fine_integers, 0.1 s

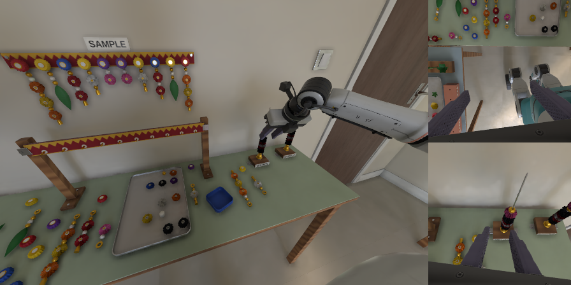R 514 -461 208, 56 -18 -81, -30 -95 0, 41. L 260 267 378, 0 0 -100, 0 -100 0, 128. Head -26 33. Camera 150 -39 510, 75 -36 -55, -43 -90 0
51416,-46064,20771,28665,-4464,9349,4120,25968,26698,37802,-31416,0,6,12800,-4457,5826

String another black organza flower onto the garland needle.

50061,-41245,19669,29190,-3254,9263,4120,26025,26709,37782,-31417,-34,1,12800,-4434,5827
